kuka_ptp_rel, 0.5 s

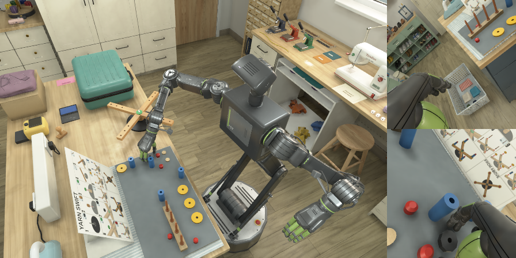R joints 73 70 -86 116 61 -50 31, 466 -260 28, -1 -1 -100, 92 39 -1, 52, tips 15 13 125, 24 80 126, 6 80 125, -10 40 66, -21 39 60. L joints 126 129 -81 127 101 -97 -9, 200 474 206, 0 1 -100, -98 17 0, 96, tips 15 12 123, 21 -106 124, 4 -106 125, -13 -107 122, -28 -104 102. Torso joints 454. Base. Camera 752 596 1150, -38 -58 -72, -83 55 0

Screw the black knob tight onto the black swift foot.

R: PTP_REL {A1 -0.13, A2 -0.09, A3 -0.05, A4 -0.10, A5 -0.17, A6 0.12, A7 0.06}
R: GRIP(23.8)
R: SET_thumb({thumb_x 0.1, thumb_y 14.5, thumb_z 0.1})
R: SET_index({index_x 0.0, index_y -16.0, index_z 0.1})
R: SET_middle({middle_x 0.2, middle_y -15.8, middle_z 0.1})
